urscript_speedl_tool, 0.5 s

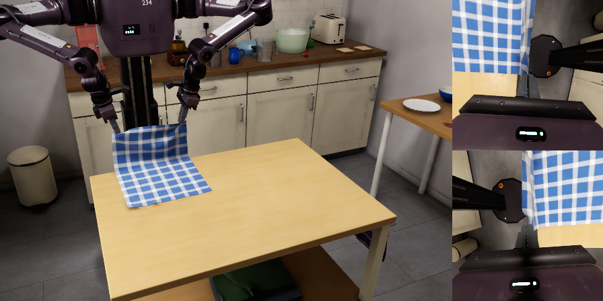R -403 610 1317, 19 96 22, 38 14 -92, 2. L -174 610 1410, -29 96 3, -37 -14 92, 2. Base. Camera 1597, 0 47 88, 100 0 0

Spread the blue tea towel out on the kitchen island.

speedl(in_tool([-0.031, 0.085, 0.078, 0.30, 0.00, 0.08]), a=5) # right
rq_move(252) # right
speedl(in_tool([-0.013, -0.084, 0.083, -0.30, 0.01, -0.07]), a=5) # left
rq_move(251) # left
set_base([0.000, 0.000, 0.000])
